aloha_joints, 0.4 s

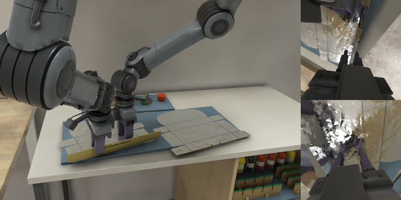R joints 25 3 -63 50 -40 -52 15, 364 -13 884, 0 0 -100, 98 -19 0, 50. L joints -3 23 -47 87 -7 -56 -44, 328 119 912, 24 -5 -97, -95 18 -25, 20. Torso joints 757. Base. Camera -331 463 1387, 70 -60 -39, -64 -77 2
[-0.049, 0.394, -0.813, 1.510, -0.127, -0.986, -0.761, 0.22, 0.434, 0.057, -1.096, 0.880, -0.707, -0.914, 0.266, 0.53, 0.757, 0.000, 0.000, 0.000]

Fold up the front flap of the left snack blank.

[-0.051, 0.355, -0.734, 1.491, -0.251, -1.047, -0.747, 0.01, 0.434, 0.052, -1.108, 0.863, -0.687, -0.902, 0.257, 0.53, 0.758, 0.000, 0.000, 0.000]
